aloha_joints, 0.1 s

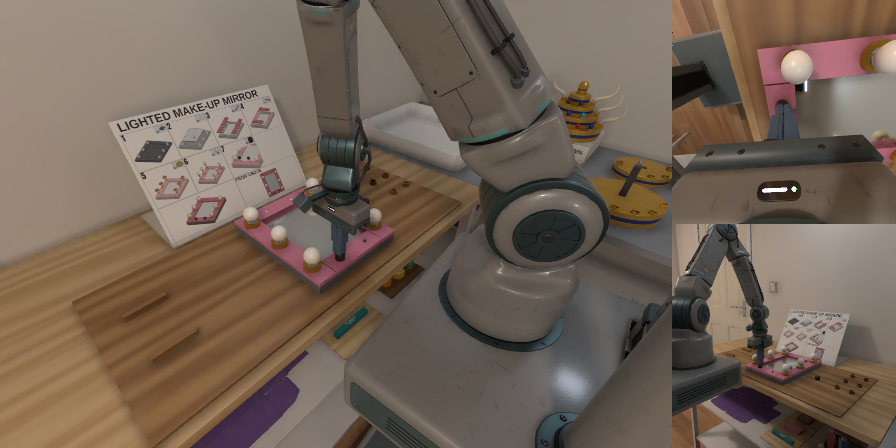R joints -26 33 -34 142 65 20 28, 371 -24 67, 2 1 -100, 100 -9 1, 0. Torso joints 540. Base. Camera 19 410 534, 52 -62 -59, -77 -64 0
[-0.458, 0.575, -0.601, 2.481, 1.141, 0.357, 0.484, 0.00, 0.540, 0.000, 0.000, 0.000]

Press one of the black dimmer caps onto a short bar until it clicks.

[-0.464, 0.575, -0.606, 2.481, 1.135, 0.359, 0.491, 0.05, 0.540, 0.000, 0.000, 0.000]
